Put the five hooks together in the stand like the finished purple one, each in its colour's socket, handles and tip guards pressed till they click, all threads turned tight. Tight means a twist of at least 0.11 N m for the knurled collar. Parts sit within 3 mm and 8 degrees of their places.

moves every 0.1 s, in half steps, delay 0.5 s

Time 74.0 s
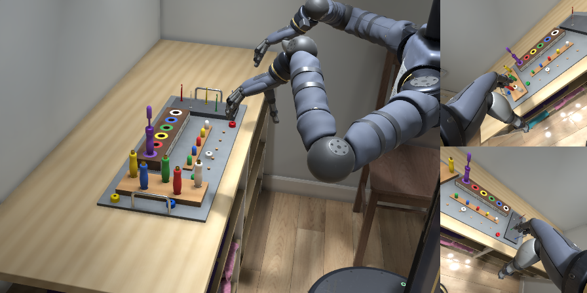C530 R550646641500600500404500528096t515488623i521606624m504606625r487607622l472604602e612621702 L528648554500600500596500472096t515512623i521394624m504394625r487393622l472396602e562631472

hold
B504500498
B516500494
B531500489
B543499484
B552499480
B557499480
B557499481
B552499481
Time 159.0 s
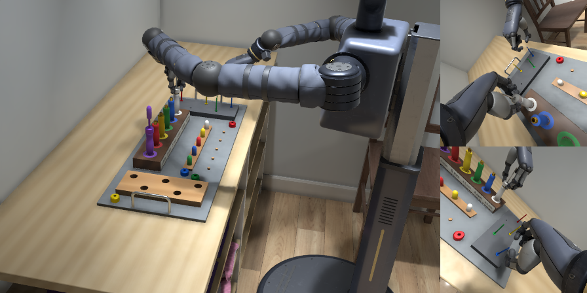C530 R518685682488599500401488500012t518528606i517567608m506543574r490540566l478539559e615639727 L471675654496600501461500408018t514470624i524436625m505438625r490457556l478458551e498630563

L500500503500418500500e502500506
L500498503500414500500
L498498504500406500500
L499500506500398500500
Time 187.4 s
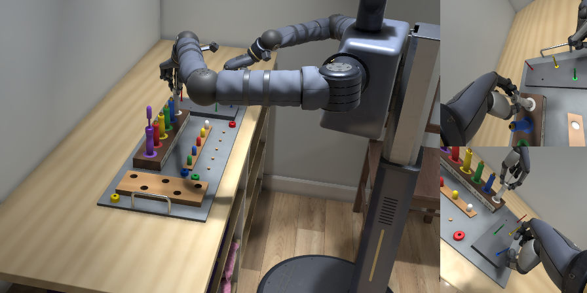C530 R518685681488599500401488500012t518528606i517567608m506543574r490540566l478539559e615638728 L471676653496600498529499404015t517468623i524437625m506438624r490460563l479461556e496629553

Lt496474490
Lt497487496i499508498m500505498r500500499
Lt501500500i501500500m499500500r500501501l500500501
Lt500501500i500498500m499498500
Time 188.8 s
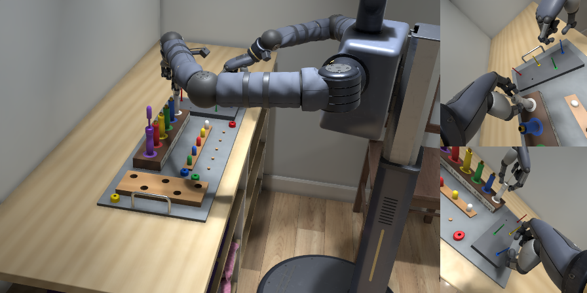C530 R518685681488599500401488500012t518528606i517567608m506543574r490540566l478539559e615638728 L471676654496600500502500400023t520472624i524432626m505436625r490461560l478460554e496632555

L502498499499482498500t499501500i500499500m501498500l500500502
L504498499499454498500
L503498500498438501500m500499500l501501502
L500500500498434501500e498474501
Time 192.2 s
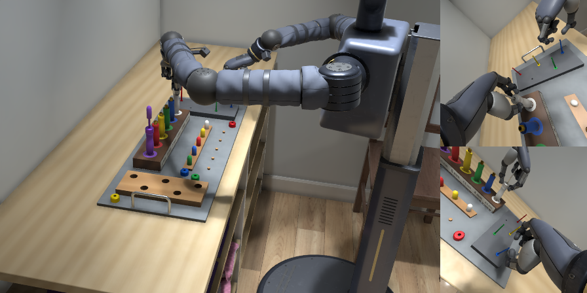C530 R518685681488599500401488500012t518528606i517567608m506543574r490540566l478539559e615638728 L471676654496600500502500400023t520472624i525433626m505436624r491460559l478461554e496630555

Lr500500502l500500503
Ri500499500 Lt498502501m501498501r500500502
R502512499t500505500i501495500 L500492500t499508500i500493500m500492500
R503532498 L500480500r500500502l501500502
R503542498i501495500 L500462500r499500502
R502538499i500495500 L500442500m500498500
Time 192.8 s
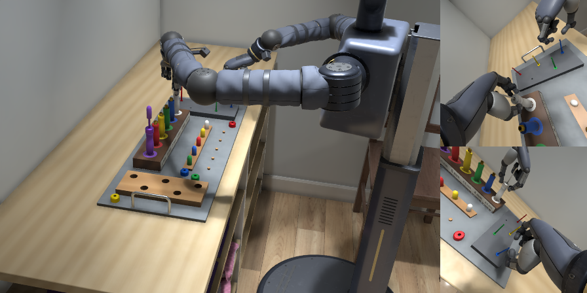C530 R518685681488599500401488500012t518528606i517567608m506543574r490540566l478539559e615638728 L471676654496600500502500400025t517473624i524433626m506433625r491460561l478461557e496630555

R502528499t500501500i500495500 L501430502r500500502e498458504
R502514499t500502500i500495500 L501430502
R502506499t500503500i501495500 L507442483500492500500
Rt500503500i501495499 L515460455500478500500
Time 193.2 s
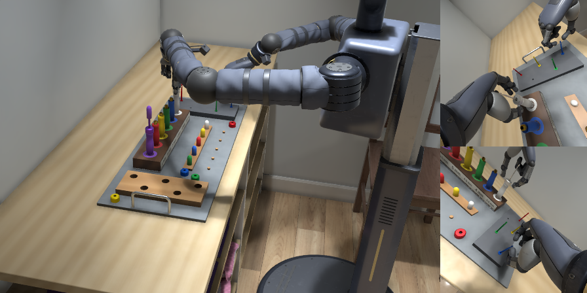C530 R518691681488599500401488500006t518532606i518562608m506543574r490540566l478539559e615640727 L471672654496600500502500400039t515480624i524426626m506426625r490460564l479461559e496628555

Rt500503500i501495499 L516484427500464500500
R499498498t500503500 L521506409500454500500
Rt500499500i499500500 L522524403499446498500
Rt500501499i500498499m500500499r500500499l501500499 L520534404499440498500
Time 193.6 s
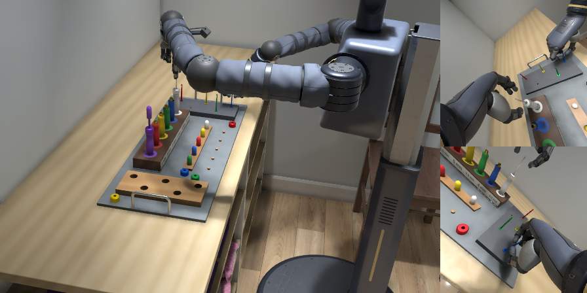C530 R519695681488599500401488500000t518534606i519556608m506543574r490540566l478539559e616642727 L471657653496600500504500400040t515481624i524426626m506426625r490460566l479461559e496620554

Rt500501498m500500497r500500497l501500497 L520538407500436500500e514498421
Rt501503498i501497498 L517540407500432500500e516498437
R502478499m500500497r500500497 L514542406499432498500
R500444500m500500497r500500497l500501498 L511546409499430498500
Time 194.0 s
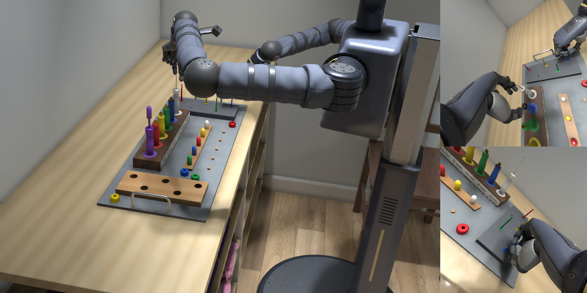C530 R519695681488599500401488500000t517536607i519553608m506543574r490540566l478539559e616642727 L475658634496600499537500407040t515481624i524426626m506426625r490460566l479461559e496617533

R490428485m500500497 L510546411497430500500
R479434464m500500497r500501498l500501498 L510550411497432500500
R459444446 L507554411499434498500
R442456436i500497499r500501499 L506556409498436497500e512522476
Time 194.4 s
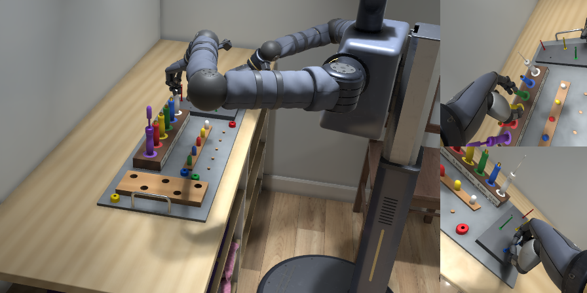C530 R519693681488599500401488500000t518536606i520552607m506544571r490540563l479539557e616642727 L479667613497600497577501436040t515481624i524426626m506426625r490460566l479461559e499618517

R431464434 L505558410496442498500e513518473
R426466438 L505560415497446500500
R424466442 L505556428499456498500
R422462443 L503544446499470498500
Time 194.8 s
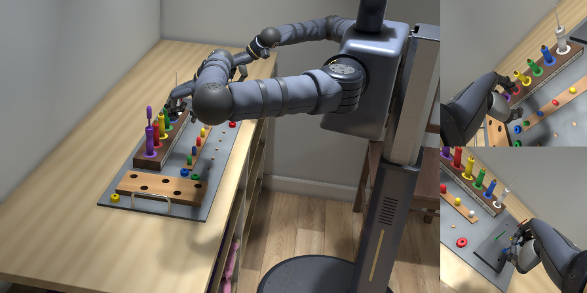C530 R514679674487599500401487500000t518536605i520551607m507544568r490541560l479540554e606639726 L481677594499600496598501483040t515481624i524426626m506426625r490460566l479461559e502623510

R422466443 L502530469497484500500
R420468444 L502514489
R420472447
R420474447 L501500502500500500500
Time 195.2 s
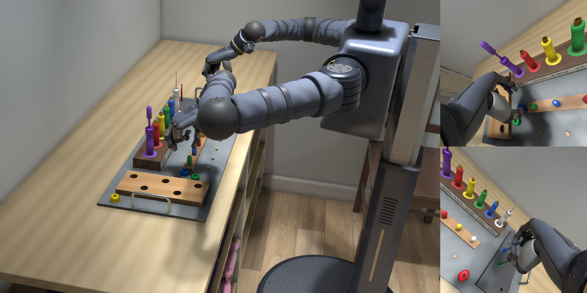C530 R498671660488599500401488500000t518536606i519551608m507543567r490541560l479541554e584639718 L482689575501600496597500522040t515481624i524426626m506426625r490460566l479461559e506628503

R428480451
R443490462
R465498478
R488500494
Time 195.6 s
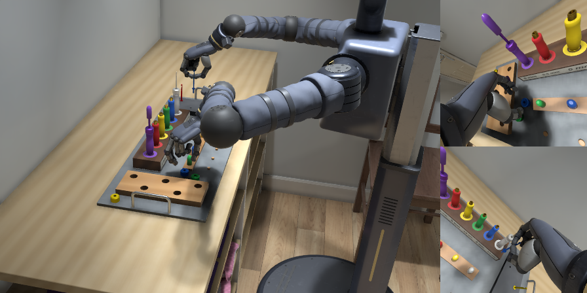C530 R480664648488599500401488500000t518536606i519551608m507543567r490541560l479541554e565635706 L483694571502600495596500529040t515481624i524426626m506426625r490460566l479461559e507630501

hold
hold
R500502500 Le500492500
R499510498
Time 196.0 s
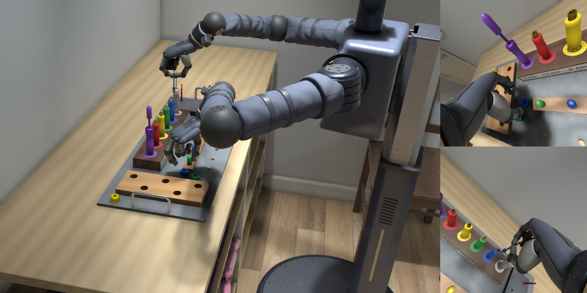C530 R467661639488599500401488500000t518536606i519551608m507543567r490541560l479541554e555633695 L483694571502600495596500530040t515481624i524426626m506426625r490460566l479461559e507630501

R500520500
R500522503
R500514503
R501514502
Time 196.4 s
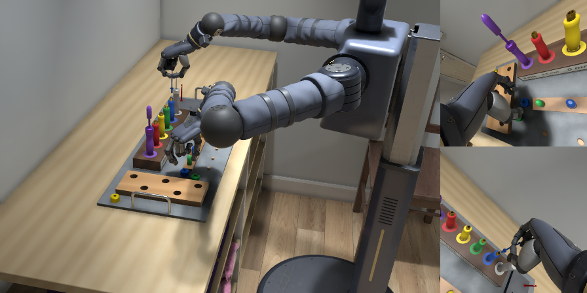C530 R467661640488599500401488500000t518536606i519551608m507543567r490541560l479541554e555632695 L483693571502600495596500529040t515481624i524426626m506426625r490460566l479461559e507630502

R502516499
R500518500
R500516500
hold
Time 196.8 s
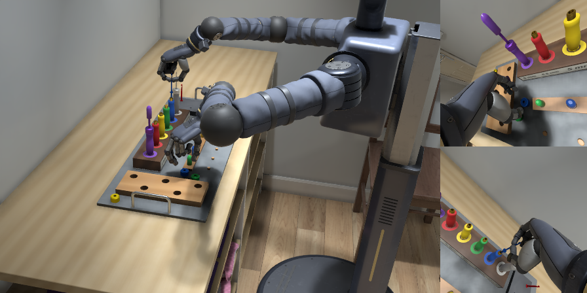C530 R467665640488599500401488500000t518536606i519551608m507543567r490541560l479541554e555634695 L483694571502600495596500529040t515481624i524426626m506426625r490460566l479461559e507629502

R500502500
hold
Rt500502500m500501499r499501499l500500499
L500502500500502500500t500496500i500505500m500504500
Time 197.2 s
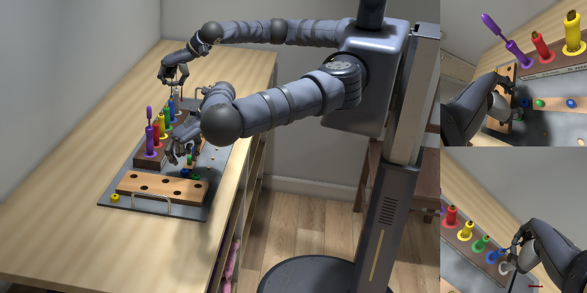C530 R467669640488599500401488500000t518536606i519551608m507543567r490541560l479541554e556636695 L483694571502600495596500529040t515481624i524426626m506426625r490460566l479461559e507629502

R500500500500502500500t500501500i500499500m500499500r500500499l501500500 L502522503500510500500i500506500m500505500
R500498500500504500500t500499499i500501500m500499501r501499501l500500501 L506542505500516500500t499496500i500506500m500505500
Rt500498499i500502500 L505544504500512500500t499496500i500506500m500505500
R500498500500498500500t500496500i499504500 L501536502i500506500m500505500
R501494502500498500500t500495500i499505500 L500522500t500497500i500506499m500505500
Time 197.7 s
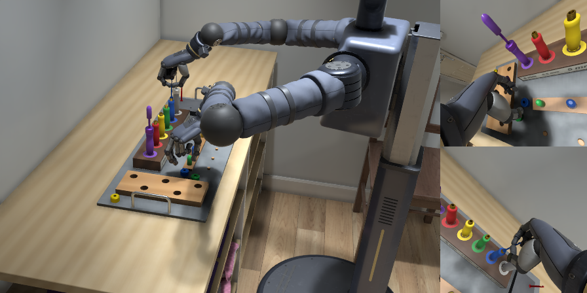C530 R467669640488599500401488500000t518536606i519551608m507544566r490542559l478541553e556636695 L483694571502600495596500529038t516480624i524427626m506426625r490460566l479461559e507629502

R501488502500502500500t499490502i498513500m500500502r500500502l500500502 L500510500t500496500i500507499m500505500
R502468499500504500500t500494501r499500504 L502504499t500496500i500506500m500505500
R506450501t500498500m500500502r499500504 Lt500496500m500505500
R522456514500498500500m500500505l500500502 Lt500498500i499500500m500501500
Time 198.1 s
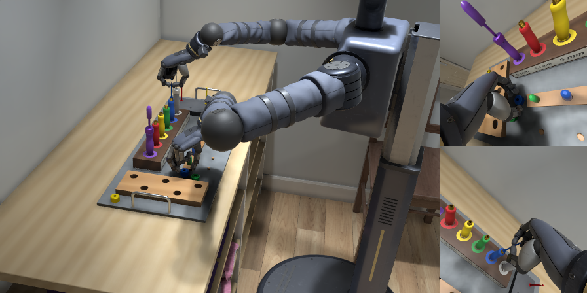C530 R467669640488599500401488501000t518534605i519553608m507543567r491541560l478541554e556636695 L483702572501600494598500521026t515475624i524435626m506433625r490460566l479461559e507633502

R542476531500496500500t500501500r500500502 Lt501493498i499501498m500502498r500499499l500500499
R560504546500496500500 Lt501488497i499503498m500503498r500500497l500500497
R570530553499494498500l500500501 L501498502i499504498m500504498
R573546554499492498500r500500501 L501480502i499506499m500506498r500500497
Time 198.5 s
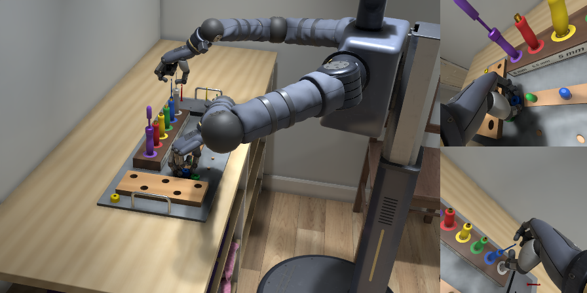C530 R467662640487599500401487503013t517526606i517566608m507543569r490541563l478541556e555632695 L483704572501600495598500521018t515473625i524441626m506438626r490460566l479461559e507634502

R570550553500492500500 L501460504r500500497l501499498
R567552553500494500500l501499501 L500444520500492500500l501499498e486478518
R564554555500494500500e583528544 L498434541500484500500r500500497l501499498e472476547
R559556561500492500500 L493436566500478500500l500500498e460480578
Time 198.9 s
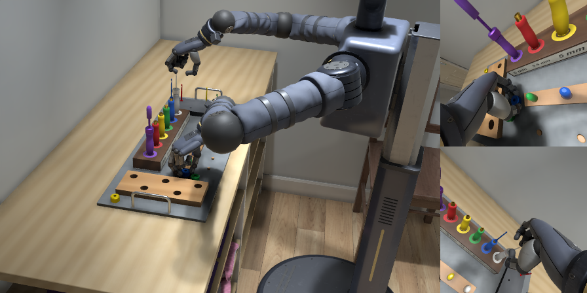C530 R479662649487599500401487499012t518527606i517566608m507543574r490541565l478540558e565633706 L484704572501600494598500521017t515471624i524440625m506437625r491460563l479461557e507634502

R554554562499492498500 L489442584500474500500r499500497l500500498e457484602
R541546550 L487444591499470498500e460464612
R527536535500498500500 L485446589499466498500r500499498l500499498
R514520517e520504503 L483446589500466500500e481424622
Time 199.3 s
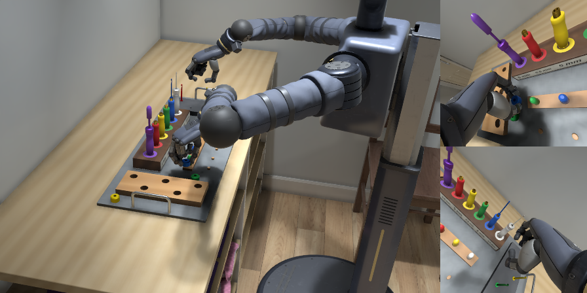C530 R494674660487599499401487494012t518528606i517566608m507543574r490540566l479540559e583639718 L483692576501600495596500527017t515471624i524441625m506438625r491460560l479460555e504630506

L480446588500466500500e495402620
L476440586500464503500r499498499l500499499e510410616
R500500500 L477444585500464500500e522426612
L475440585500466500500e533432612
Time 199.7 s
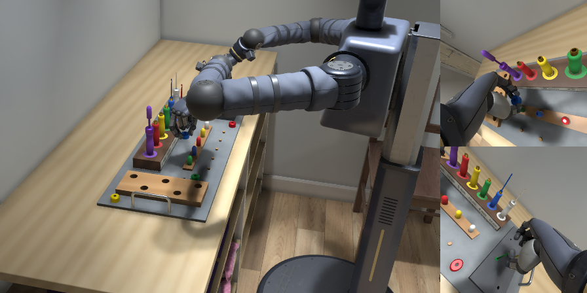C530 R504684671487599498401487490012t518527606i517566608m507543574r490540566l479540559e598641724 L481680595503600495588500548017t515471624i524441625m506438625r490460557l479459552e496624530

L473438583501468502500e537460609
L474440580501472502500e537488604
L474442577500474500500e543508605
L476452566501480502500e541522591
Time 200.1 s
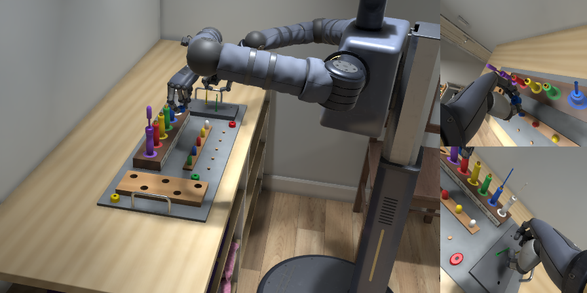C530 R504685672487599499401487490012t518527606i517566608m507543574r490540566l479540559e599641724 L476668615504600496572500570017t515471624i524441625m506438625r490458556l478458551e498604556

L482468550501488502500e539524575
L489486525
L495496506501498502500
L496500498
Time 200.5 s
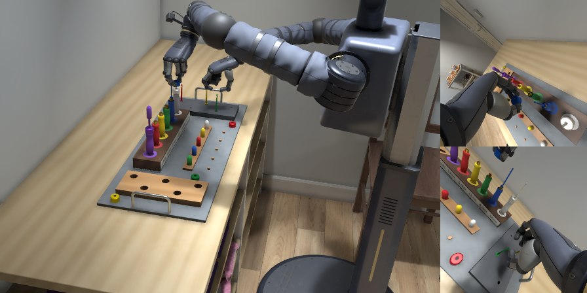C530 R504685672487599499401487490012t518527606i517566608m507543574r490540566l479540559e599641724 L471654633505600497554500584017t515471624i524441625m506438625r490458556l478458551e507600580

hold
hold
L497514500t499490497i499505498r500499500
L495528496
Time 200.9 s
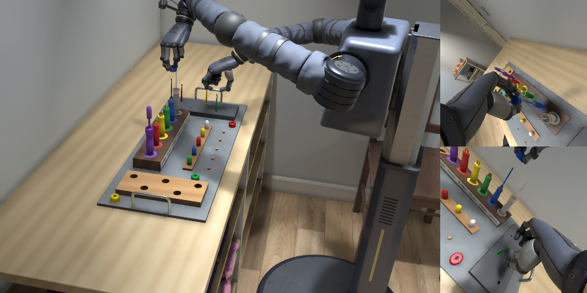C530 R504685672487599498401487490012t518527606i517566608m507543574r490540566l479540559e599641724 L468650640505600497549500587017t515471624i524441625m506438625r490458556l478458551e512603591

L494524495
L498510497
L500510500500502500500
L503518500
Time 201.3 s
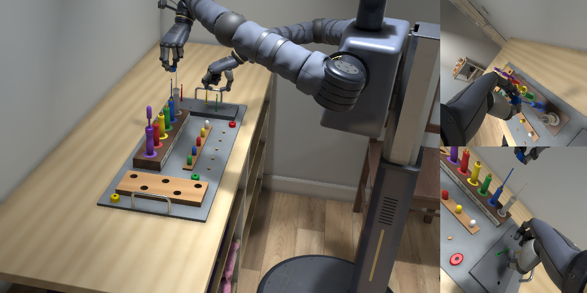C530 R504685672487599499401487490012t518527606i517566608m507543574r490540566l479540559e599641724 L468651640505600498549500587017t515471624i524441625m506438625r490458556l478458551e512604591

R500500500 L500528500
L499534498t502489497e492526496
L499540498
L500546500500502500500
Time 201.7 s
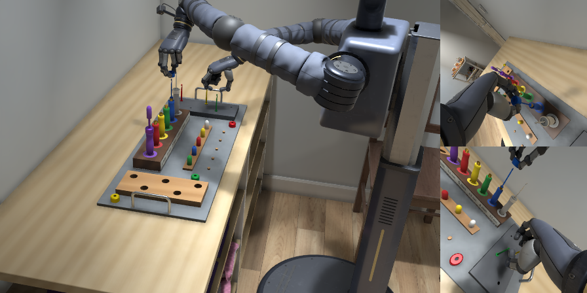C530 R504685672487599499401487490012t518527606i517566608m507543574r490540566l479540559e599641724 L467655639505600498550500587017t514471624i524441625m506438625r490457556l478458551e511606590

L500544500
L500538500
L500530500
L500520500
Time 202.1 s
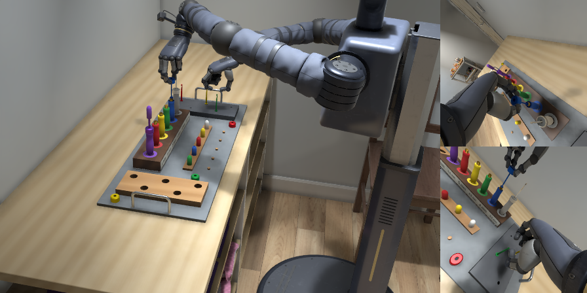C530 R504685672487599499401487490012t518527606i517566608m507543574r490540566l479540559e599641724 L467663639505600497550500587016t514471624i524441625m506438625r490457556l478458551e510611589

L500516500
L502514499500502500500
L503508498500514500500
L503506498500530500500
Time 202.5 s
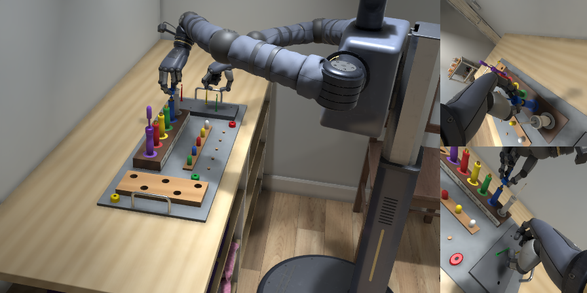C530 R504685672487599499401487490012t518527606i517566608m507543574r490540566l479540559e599641724 L467672639505600497551500586016t515471624i524441625m506438625r490457556l478458551e509616589

L500500497500560500500
L502500496500590500500
L502500496502602499500
L501500494502604499500t498490497
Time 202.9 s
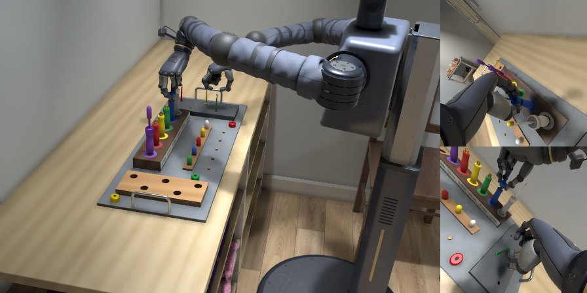C530 R504685672487599498401487490012t518527606i517566608m507543574r490540566l479540559e599641724 L467674639504600497557500582016t515471624i524441625m506438625r490457556l478458551e508617588

L499500496500606500500
L498500497500606500500
L498500497502604499500
L497500495502604499500e491508415
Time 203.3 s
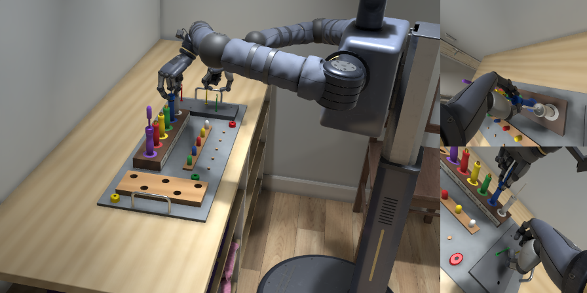C530 R504685672487599498401487490012t518527606i517566608m507543574r490540566l479540559e599641724 L467674639502600495592500538016t516471624i524441625m506439625r490457556l478458551e501613572

L495500496500596500500
L493500497500586500500
L493500497502580499500
L493500497503576500500e498520484
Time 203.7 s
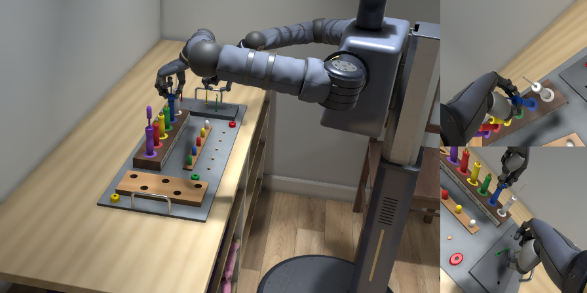C530 R504685672487599498401487490012t518527606i517566608m507543574r490540566l479540559e599641724 L467674639498600495592500461017t516471624i524441625m506439625r490457556l478458551e496612551

L492500499503572500500t497490497
L494500499502574499500
L497500500500578500500e500560527
L497500500500578500500e505568541
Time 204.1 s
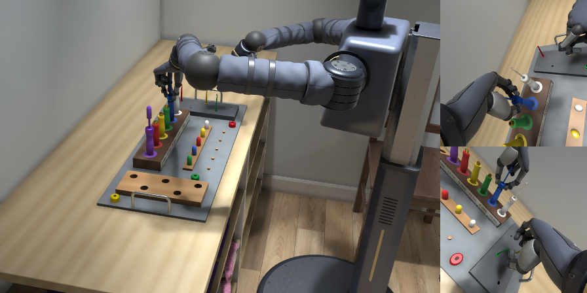C530 R504685672487599498401487490012t518527606i517566608m507543574r490540566l479540559e599641724 L467674639495600497547499412017t516471624i524440625m506439625r490457556l478458551e495615540

L499500498502554499500
hold
hold
L499500498499500498500
